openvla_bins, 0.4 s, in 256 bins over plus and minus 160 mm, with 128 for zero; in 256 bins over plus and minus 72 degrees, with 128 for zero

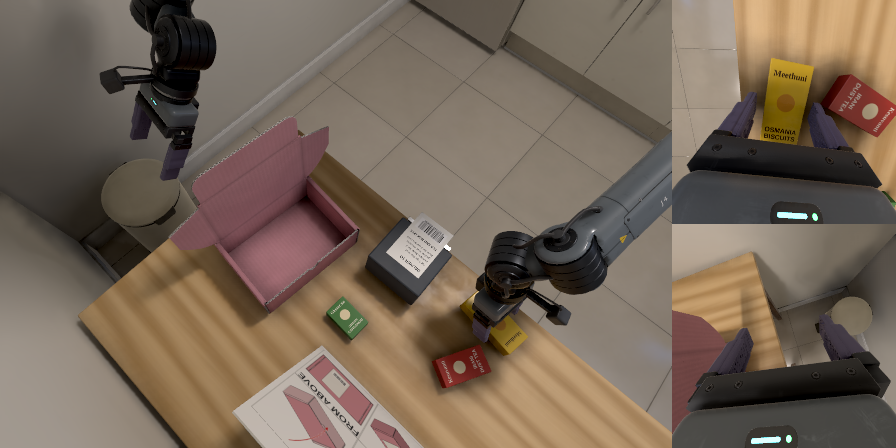R -315 -124 725, -47 65 59, -63 -72 29, 94. L 302 180 786, 18 61 77, -79 56 -26, 73. Base. Camera 1595, 3 -40 -92

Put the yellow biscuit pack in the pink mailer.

128 128 128 128 128 128 255 129 131 133 128 128 128 90 128 128 128
